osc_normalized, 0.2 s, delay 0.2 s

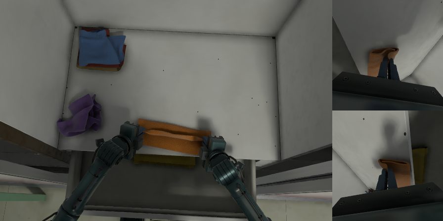R 441 -125 816, 57 18 -80, -82 11 -56, 4. L 465 101 819, 50 -34 -79, 82 -11 57, 4. Base. Camera 237 15 1916, 27 0 -96, 5 -100 1

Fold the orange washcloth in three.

[-0.030, 0.002, 0.020, 0.013, 0.045, 0.000, 0.59, -0.018, 0.002, 0.017, 0.013, 0.038, -0.001, 0.59, 0.000, 0.000, 0.000]
